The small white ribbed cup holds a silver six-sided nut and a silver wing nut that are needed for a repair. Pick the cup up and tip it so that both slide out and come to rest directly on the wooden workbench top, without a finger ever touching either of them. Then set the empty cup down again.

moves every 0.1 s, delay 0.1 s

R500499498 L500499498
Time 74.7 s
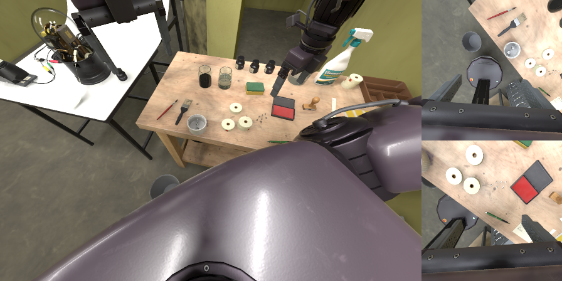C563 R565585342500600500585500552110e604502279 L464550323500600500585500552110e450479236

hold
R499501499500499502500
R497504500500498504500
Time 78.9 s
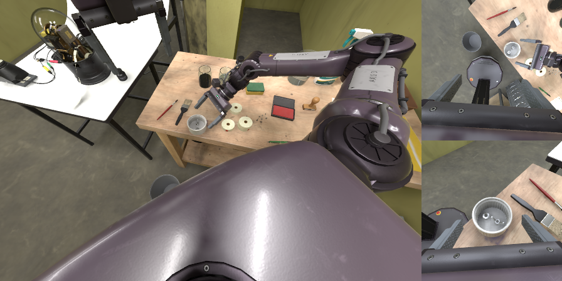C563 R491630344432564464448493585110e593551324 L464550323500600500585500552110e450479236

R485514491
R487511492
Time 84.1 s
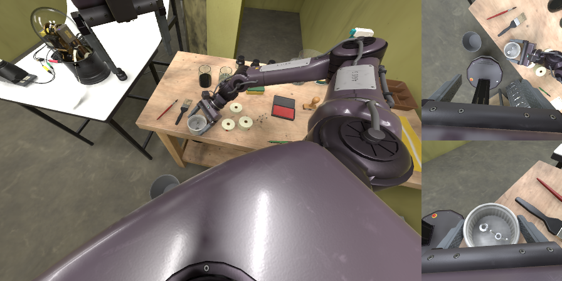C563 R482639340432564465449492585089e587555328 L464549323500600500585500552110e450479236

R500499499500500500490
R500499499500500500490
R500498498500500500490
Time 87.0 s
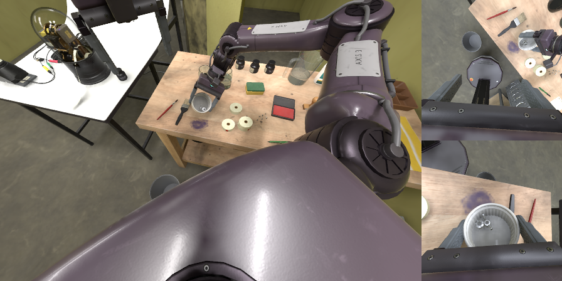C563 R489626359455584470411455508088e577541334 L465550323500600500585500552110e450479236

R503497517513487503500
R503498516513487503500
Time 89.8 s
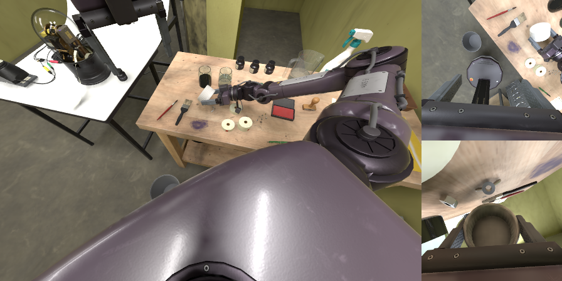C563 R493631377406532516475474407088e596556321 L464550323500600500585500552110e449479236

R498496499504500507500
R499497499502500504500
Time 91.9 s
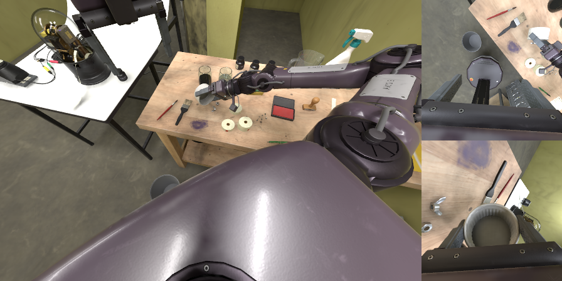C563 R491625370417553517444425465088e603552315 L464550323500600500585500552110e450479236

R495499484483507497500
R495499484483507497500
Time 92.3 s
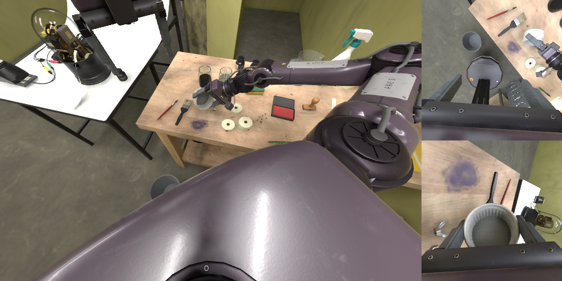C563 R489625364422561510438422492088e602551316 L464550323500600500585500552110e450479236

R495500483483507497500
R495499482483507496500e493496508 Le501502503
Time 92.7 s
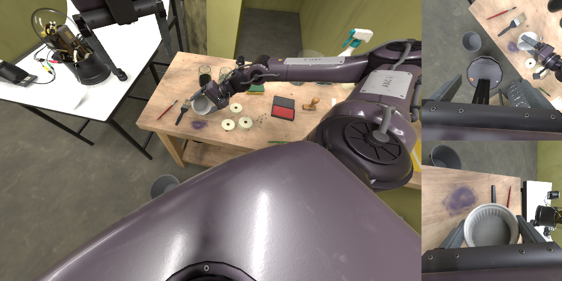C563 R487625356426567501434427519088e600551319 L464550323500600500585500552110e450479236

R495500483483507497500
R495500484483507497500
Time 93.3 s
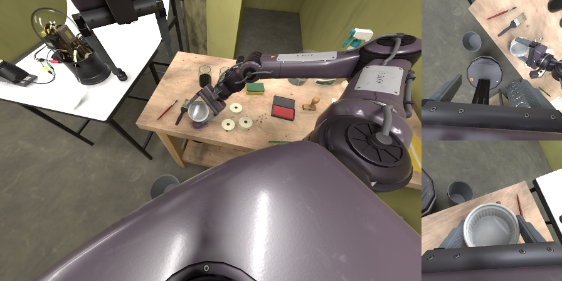C563 R484626347430570485436448556088e596550322 L464550323500600500585500552110e450479236

R496509488483507497500
R497510490484507497500
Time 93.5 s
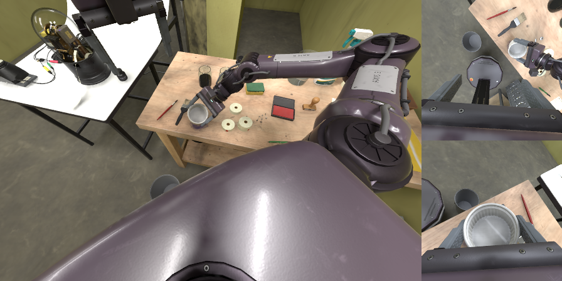C563 R483628344431570480438458566088e594551324 L464550323500600500585500552110e450479236

R498510491484507497500e490502509
R498510492483507497500
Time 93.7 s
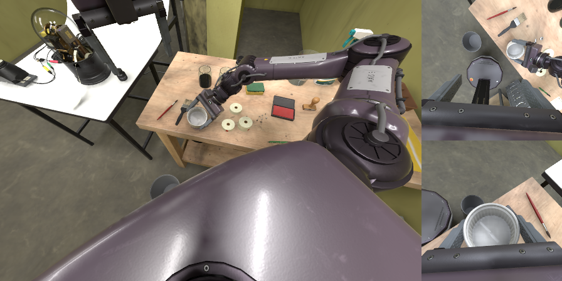C563 R483630342432568475441468574088e592552325 L464550323500600500585500552110e450479236

R498510494484506497500
R499510496487505497500
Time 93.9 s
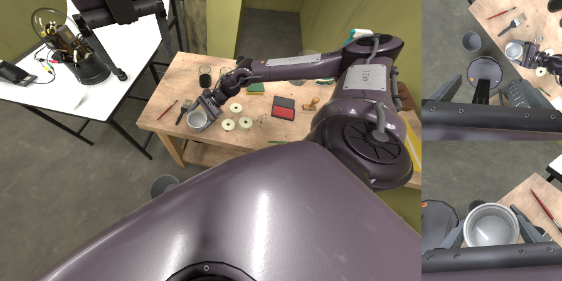C563 R482633340432566469444480581088e590553326 L464550323500600500585500552110e450479236

R500510497493504498500
R500510498
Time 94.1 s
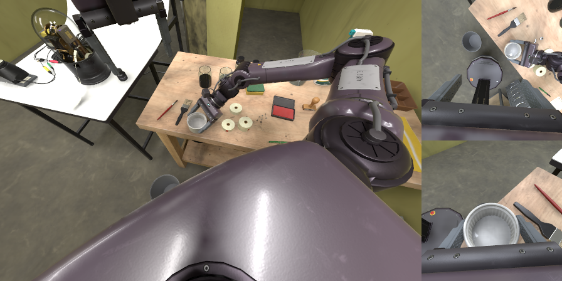C563 R482635340432564465447490584088e588554328 L464550323500600500585500552110e450479236

R500507498500500500500
R500504499
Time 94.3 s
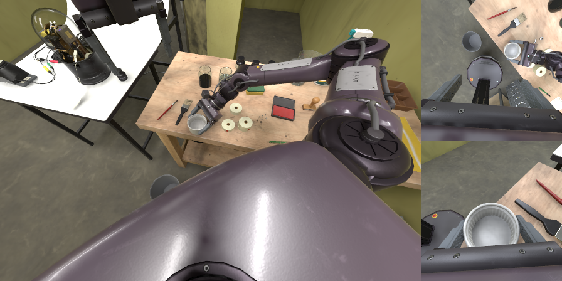C563 R482638339432564465449492585088e587555328 L464550323500600500585500552110e450479236

hold
hold
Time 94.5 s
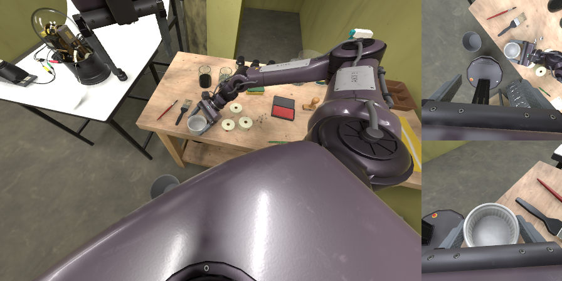C563 R482639340432564465448492585088e587555328 L464550323500600500585500552110e450479236

R500500499500500500522
hold
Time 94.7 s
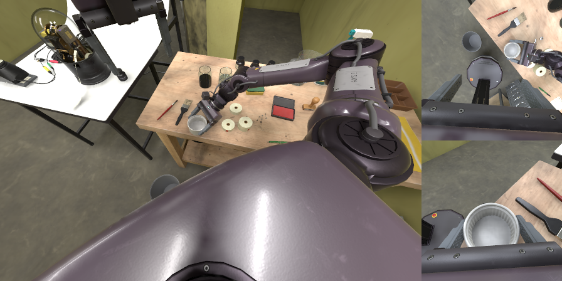C563 R482639340432564464448492585088e587555328 L464550323500600500585500552110e450479236

hold
hold
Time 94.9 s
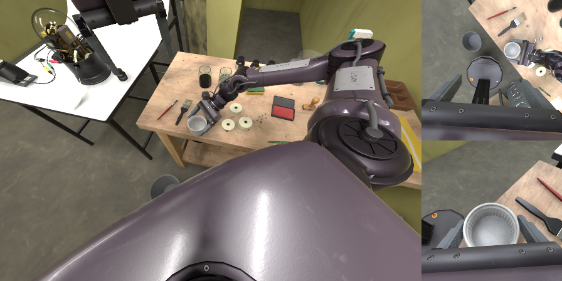C563 R482640340432564464448493585108e587556329 L464550323500600500585500552110e450479236

R500499498
hold
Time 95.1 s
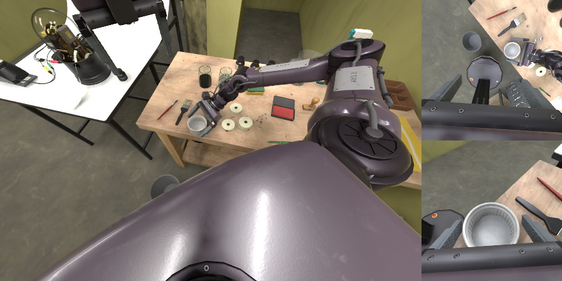C563 R482640340432564464448493585110e587556328 L464550323500600500585500552110e450479236

R501498499
R506492502
R512485505
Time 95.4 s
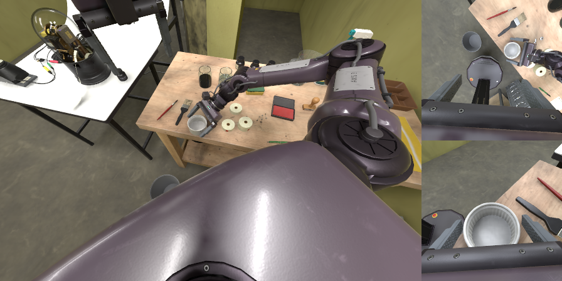C563 R482639340432564464448493585110e587556328 L464550323500600500585500552110e450479236

R517477508
R519470509
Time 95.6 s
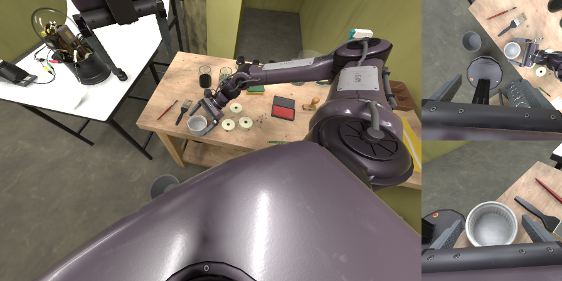C563 R485636341432564464448493585110e590554327 L464550323500600500585500552110e450479236

R519464508
R517461507
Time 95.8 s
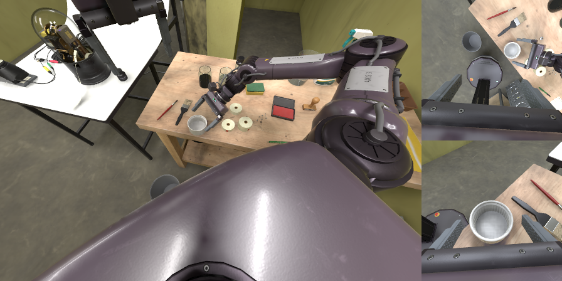C563 R490628344432564465449492585110e595551323 L464550323500600500585500552110e450479236

R513465506
R509472504
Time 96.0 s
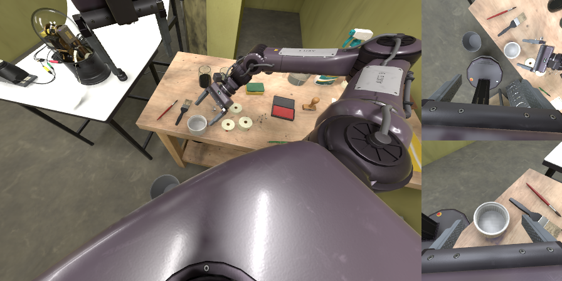C563 R493621345432564465449492585110e597550321 L464550323500600500585500552110e450479236

R504484501
hold
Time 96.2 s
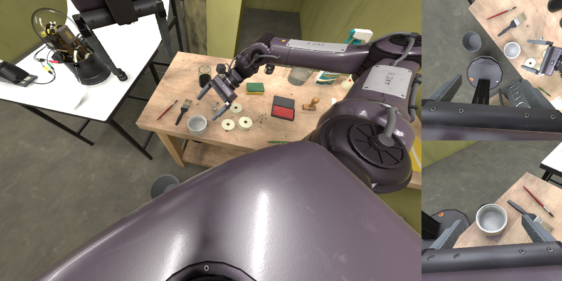C563 R496615347432564465449492585110e598549320 L464550323500600500585500552110e450479236

hold
hold
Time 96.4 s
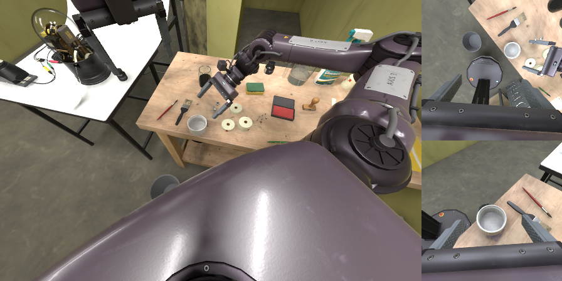C563 R496614347432564464448493585110e598549320 L464550323500600500585500552110e450479236

hold
hold
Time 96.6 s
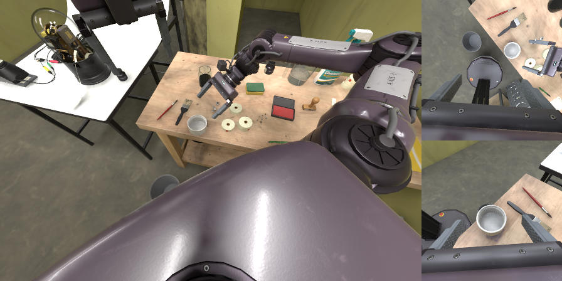C563 R496614347432564464448493585110e599549320 L464550323500600500585500552110e450479236

hold
hold
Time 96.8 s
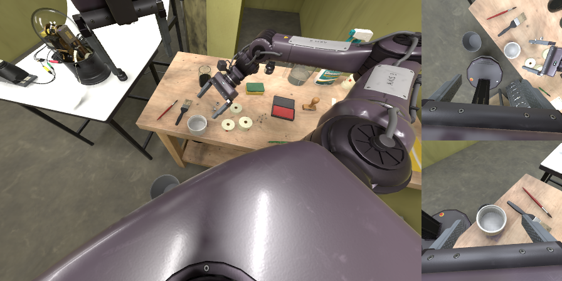C563 R496614347432564464448493585110e598549320 L464550323500600500585500552110e450479236

hold
hold
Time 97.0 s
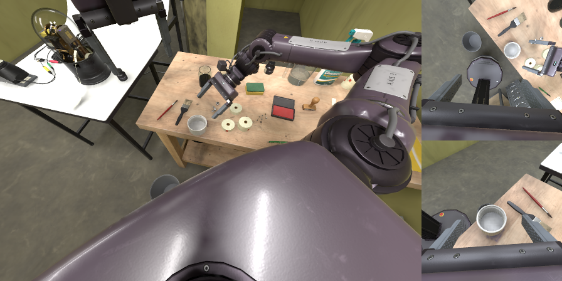C563 R496614347432564464448493585110e598549320 L464550323500600500585500552110e450479236

hold
hold
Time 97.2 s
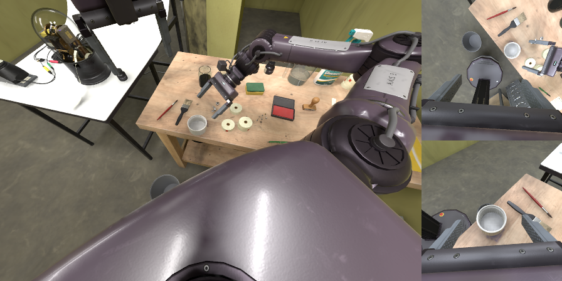C563 R496614347432564464448493585110e598549320 L464550323500600500585500552110e450479236

done
